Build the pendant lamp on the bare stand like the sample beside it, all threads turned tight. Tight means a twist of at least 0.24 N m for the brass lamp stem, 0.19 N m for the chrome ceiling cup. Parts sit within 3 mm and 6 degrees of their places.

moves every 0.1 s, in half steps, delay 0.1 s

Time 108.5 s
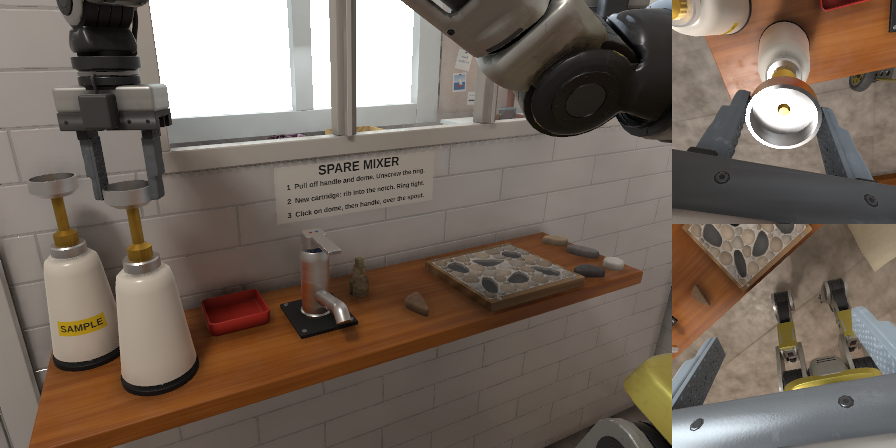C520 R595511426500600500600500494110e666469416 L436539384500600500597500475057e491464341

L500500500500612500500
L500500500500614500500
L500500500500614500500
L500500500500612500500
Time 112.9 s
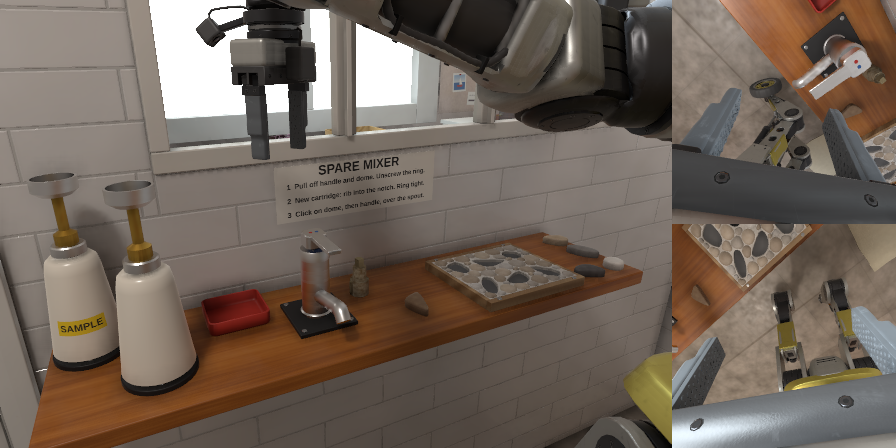C520 R595511426500600500600500494110e666469417 L486528393499600500549501587071e491481321

L528506506
hold
hold
L500502500
hold
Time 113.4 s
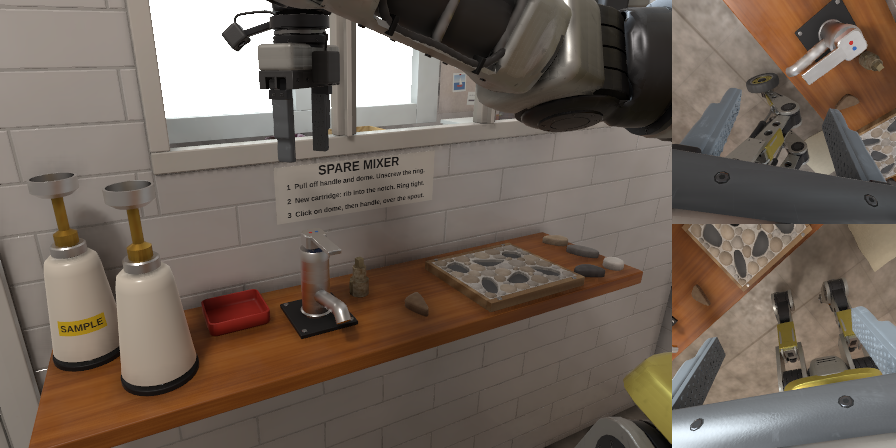C520 R595511426500600500600500494110e666469416 L490529393500600500549500587071e491481322

L500500500
hold
hold
hold
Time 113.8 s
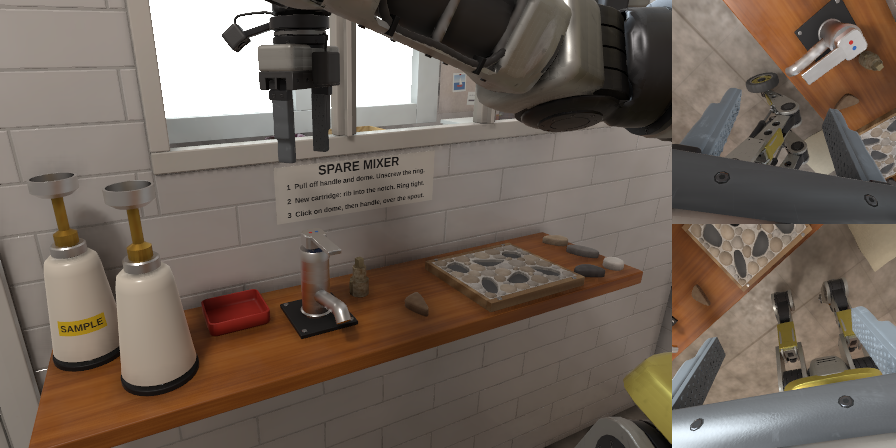C520 R595511426500600500600500494110e666469417 L490529393500600500549500587071e491481322

hold
hold
hold
hold
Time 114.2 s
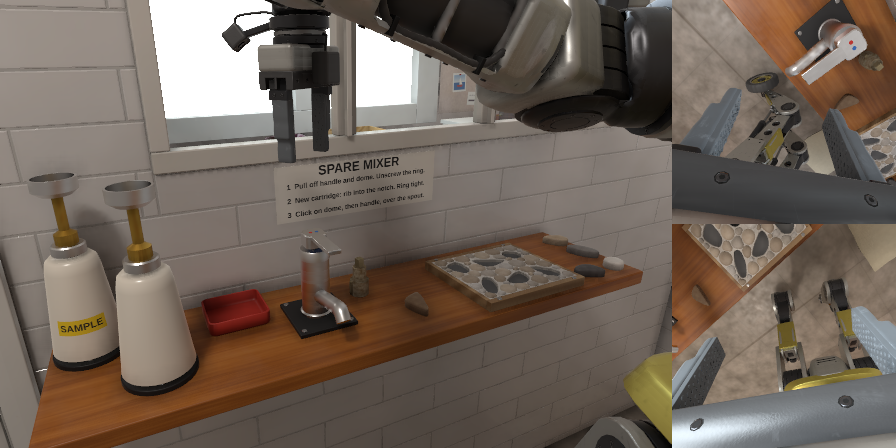C520 R595511426500600500600500494110e666469417 L490529393500600500549500587071e491481322

done
